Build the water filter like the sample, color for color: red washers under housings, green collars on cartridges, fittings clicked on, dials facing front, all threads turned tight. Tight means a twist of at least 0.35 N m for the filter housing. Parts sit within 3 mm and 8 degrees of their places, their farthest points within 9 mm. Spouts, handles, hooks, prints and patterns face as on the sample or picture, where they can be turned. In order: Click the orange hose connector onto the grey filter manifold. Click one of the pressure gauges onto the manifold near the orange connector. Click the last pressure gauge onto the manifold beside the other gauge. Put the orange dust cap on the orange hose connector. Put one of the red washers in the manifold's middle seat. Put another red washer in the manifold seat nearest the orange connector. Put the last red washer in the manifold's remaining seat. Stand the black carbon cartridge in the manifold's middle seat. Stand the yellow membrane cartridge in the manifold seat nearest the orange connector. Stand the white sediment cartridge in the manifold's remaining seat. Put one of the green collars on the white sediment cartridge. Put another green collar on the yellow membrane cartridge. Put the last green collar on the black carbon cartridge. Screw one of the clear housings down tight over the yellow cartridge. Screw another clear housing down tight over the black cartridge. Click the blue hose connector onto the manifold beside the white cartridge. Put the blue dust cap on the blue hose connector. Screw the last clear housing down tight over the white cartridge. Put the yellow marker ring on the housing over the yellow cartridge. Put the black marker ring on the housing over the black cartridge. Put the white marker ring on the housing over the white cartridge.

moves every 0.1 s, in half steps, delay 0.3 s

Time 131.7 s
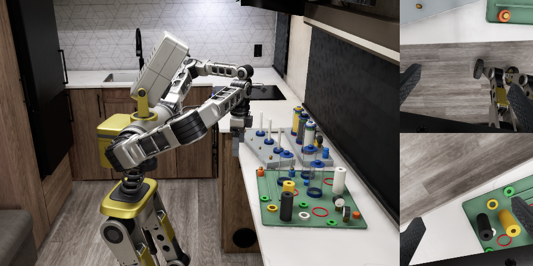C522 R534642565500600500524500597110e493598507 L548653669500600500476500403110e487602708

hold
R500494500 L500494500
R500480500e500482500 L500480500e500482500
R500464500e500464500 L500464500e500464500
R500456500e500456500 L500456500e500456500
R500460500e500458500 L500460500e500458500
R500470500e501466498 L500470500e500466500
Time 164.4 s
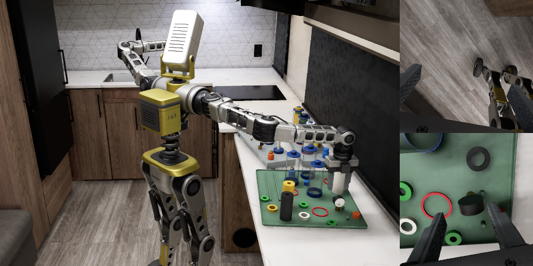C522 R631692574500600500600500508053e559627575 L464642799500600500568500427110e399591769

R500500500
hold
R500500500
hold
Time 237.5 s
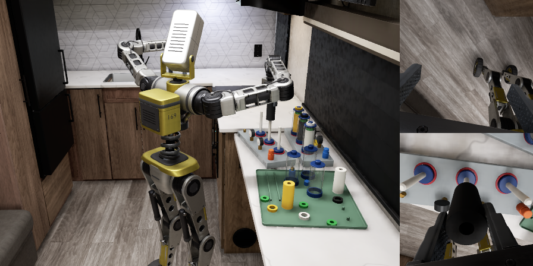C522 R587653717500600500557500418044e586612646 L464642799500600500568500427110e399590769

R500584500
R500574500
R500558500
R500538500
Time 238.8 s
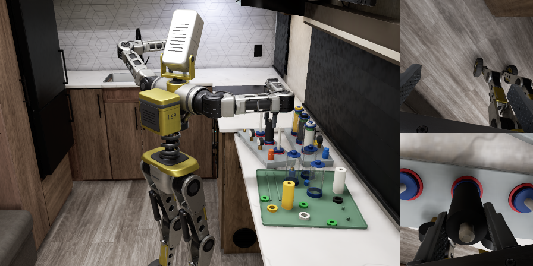C522 R587680717500600500557500418056e587624645 L464642799500600500568500427110e399590769

R500476500
R499454496500502500500
R500434487500504500500
R500434466500508500500
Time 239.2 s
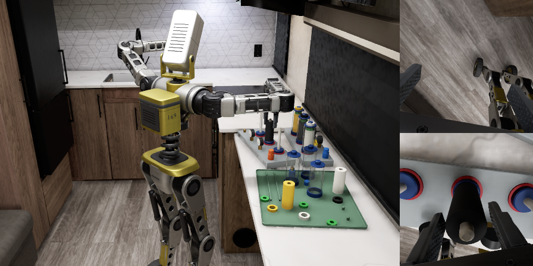C522 R587678717500600500557500418056e587623645 L464642799500600500568500427110e399590769

R499452439499516502500e503474440
R498476416499522502500
R499492399500526500500
R498498393498530499500
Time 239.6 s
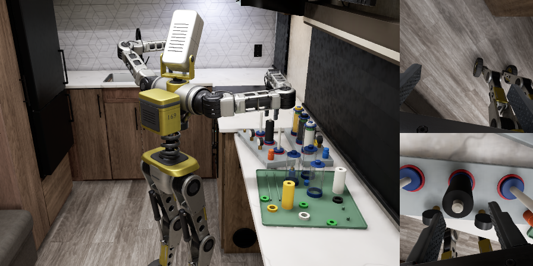C522 R587666710500600500552500414056e588617638 L464642799500600500568500427110e399590769

R497500391498530499500
R497502391499530502500
R497504391499528502500
R499504391500528500500
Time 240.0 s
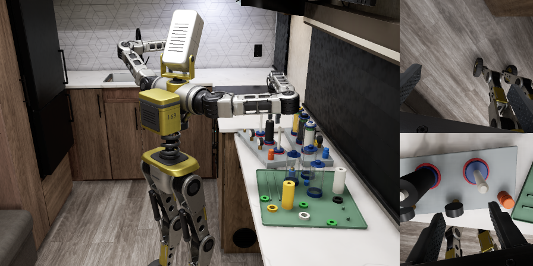C522 R587664687500600500533500405056e586618616 L464642799500600500568500427110e399590769

R499504391498530499500
R497506391498530501500
R496506393499528502500
R497506391500528500500
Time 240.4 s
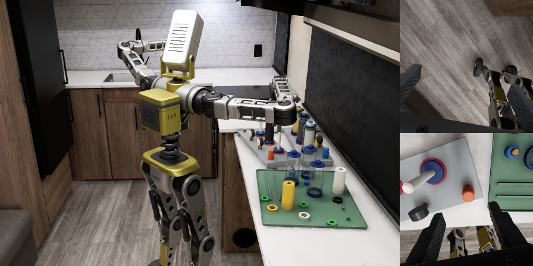C522 R586665664500600501511500401056e576621593 L464642799500600500568500427110e399590769

R497506391498530499500
R499506391498530499500e411522436
R499504391500528500500
R496508393500528500500
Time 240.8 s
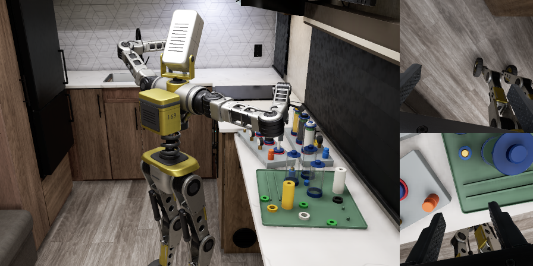C522 R586667640500600500489500401056e559624574 L464642799500600500568500427110e399590769

R496512393499530502500e408498460
R498518393498530501500
R500526396498528499500
R499536399498526499500
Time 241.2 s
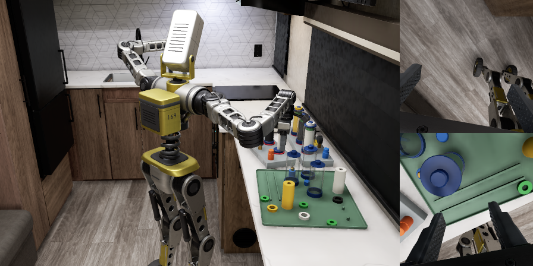C522 R585668617500600501468501405056e539627563 L464642799500600500569500427110e399591769

R499544399500526500500e436510491
R499542406500526500500
R499538418498522499500
R498528437498516499500
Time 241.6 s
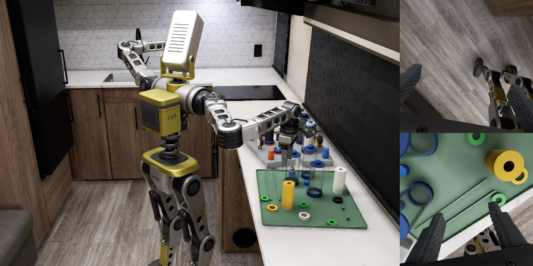C522 R585676594499600500449500414056e522628559 L464642799500600500568500427110e399590769

R497518460500510500500
R500508479500506500500
R500504492
hold
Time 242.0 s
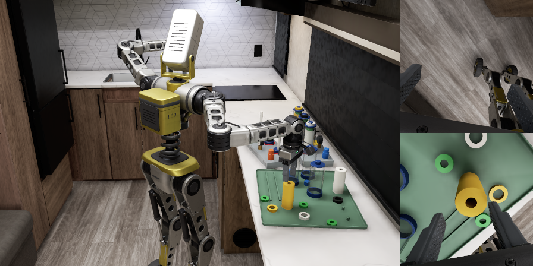C522 R584682581500600501439500421056e516628559 L464642799500600500569500427110e399590769

hold
hold
R499510502
R499524502
R500538500e502510501
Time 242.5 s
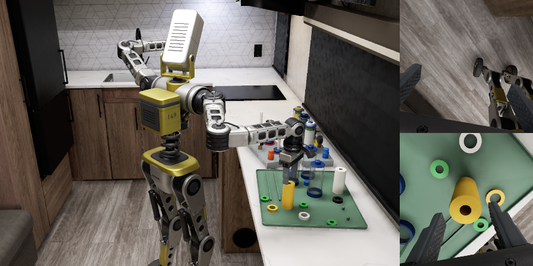C522 R584682579500600500438500422056e516628559 L464642799500600500568500427110e399590769

R500544500e502514501
R502536501e502510501
R502524501e502504501
R500512500e502502501
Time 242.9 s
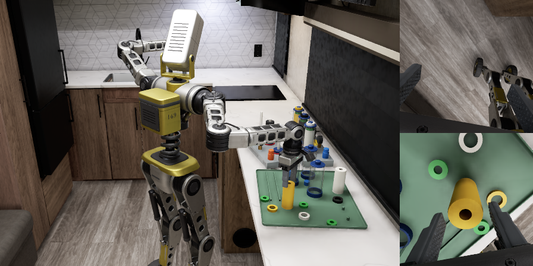C522 R584689580499600500438500422056e516630559 L464642799500600500568500427110e399591768

Re500502500
hold
hold
R500500500498500499481
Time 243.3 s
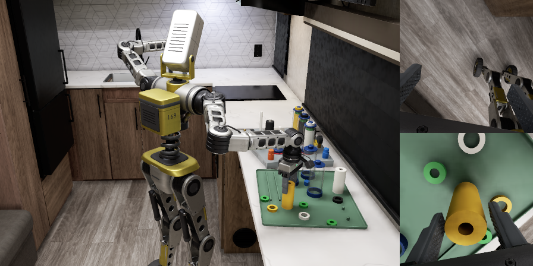C522 R585693580500600500438500422056e516630559 L464642799500600500569500427110e399591769

hold
hold
hold
R500498500
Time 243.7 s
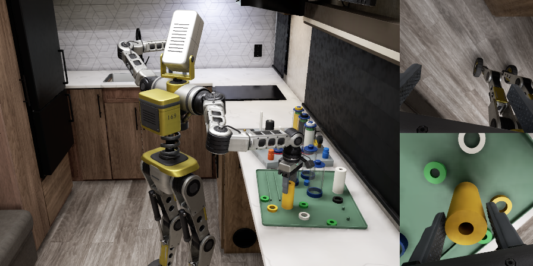C522 R585693580500600500438500422044e516630559 L464642799500600500568500427110e399591768

R499484504500500500490
R498466514500496500500
R494448540500488500500
R491436566500482500500e515494500
R489440586502476501500e529500502
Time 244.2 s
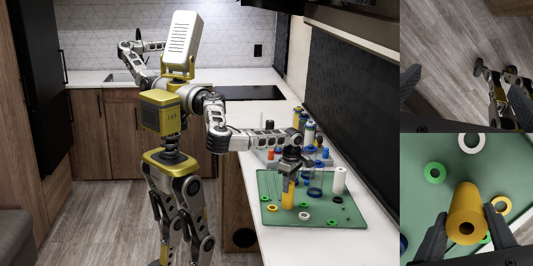C522 R584691580500600500438500421044e516629559 L464642799500600500568500427110e399591768

R488448597502472501500e543500504
R487454600500470500500
R486456602500470500500
R488458603502472501500
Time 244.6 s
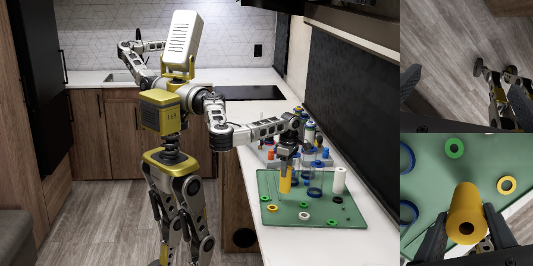C522 R582678595500600500451500413044e522628559 L464642799500600500569500427110e399590769

R492458604502472501500
R498460606501470502500e606494538
R502460605499470502500
R508460605500470500500
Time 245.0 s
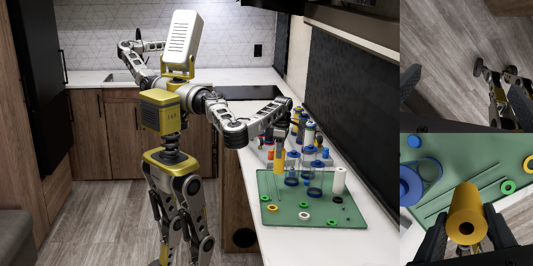C522 R580669617500600500470500404044e538626563 L464642799500600500569500427110e399590769

R515460605502470501500
R519460604502470501500
R526460602500470500500
R529460600500470500500
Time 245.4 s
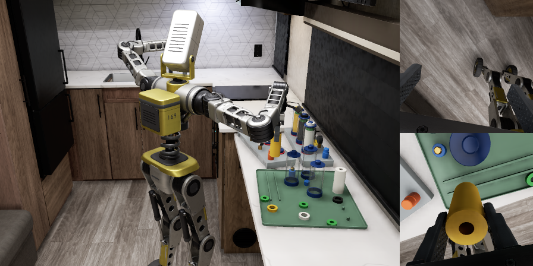C522 R581660640499600499493499400044e562623576 L464642799500600500568500427110e399591769

R530462601502470501500e564476600
R532464601502470499500e552472599
R532470601501470498500
R529484592500472500500
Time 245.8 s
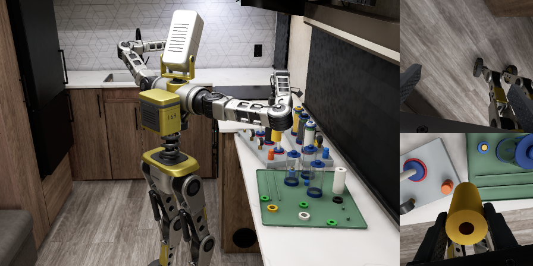C522 R586652662498600499515499401044e579619597 L464642799500600500568500427110e399590769

R525498578500476500500
R519506556501484498500
R511506533501490498500
R506504514
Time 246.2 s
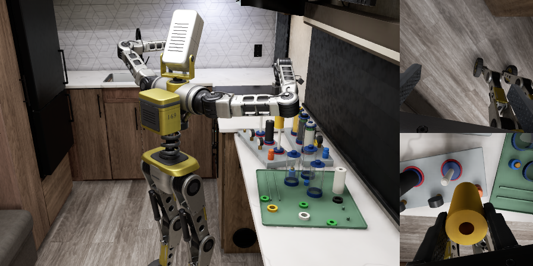C522 R592647682498600499536500407044e586616617 L464642799500600500569500427110e399590769

hold
R500500500
hold
hold
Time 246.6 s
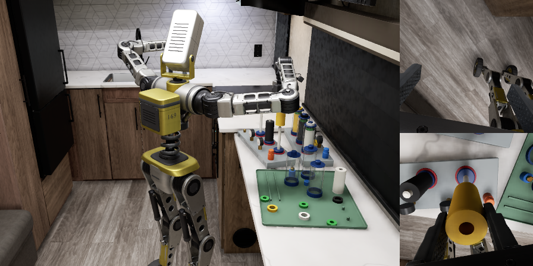C522 R595648689499600499542499409044e587616621 L464642799500600500568500427110e399590769

R499506498
R497516495
R499526498
R501536498
R500556500502500501500
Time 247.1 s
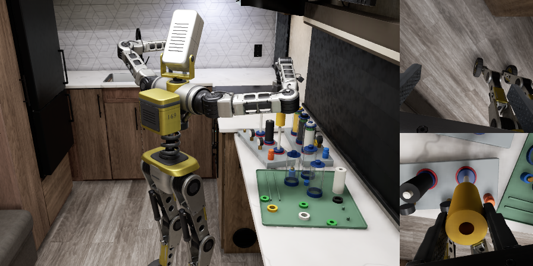C522 R594649689499600499542500409044e587616621 L464642799500600500569500427110e399590769

R500572500
R498582499
R500582500
R500572500
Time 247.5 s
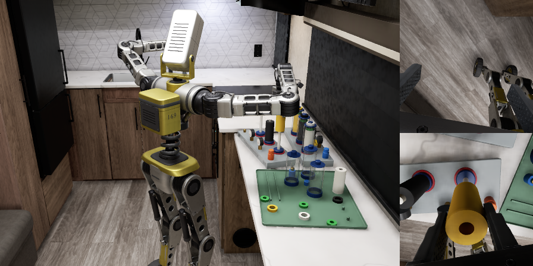C522 R594659688499600500542500409044e587621618 L464642799500600500568500427110e399590769

R500556500
R498538499e499506496
R500522500
R500508500
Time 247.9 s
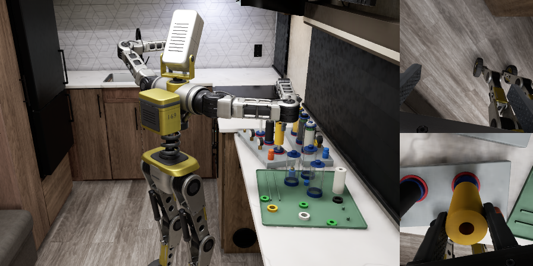C522 R594676688499600500542500409044e586626617 L464642799500600500568500427110e399590769

R500502500
hold
hold
R500500500500500500511
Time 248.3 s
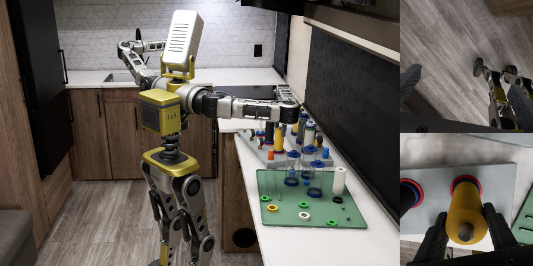C522 R594680688499600500542500409044e586627617 L464642799500600500568500427110e399590769

hold
hold
hold
R500492500
R500478500
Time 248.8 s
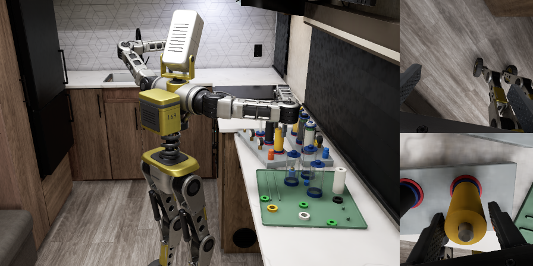C522 R594680688499600500542500409055e586627617 L464642799500600500568500427110e399590769

R503456497
R507436492500504500500
R519434479500510500500
R536452463500518500500
R550474444500526500500
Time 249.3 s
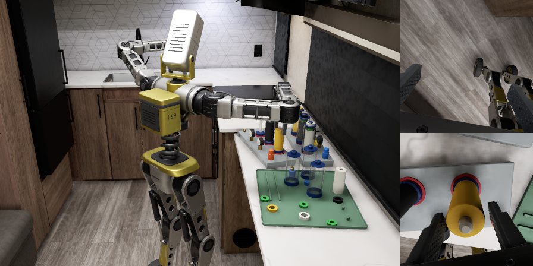C522 R595674688499600500542500409055e586624616 L464642799500600500568500427110e399590769

R560492432500534500500
R564502425500536500500
R563506421498536499500
R562508418498536499500
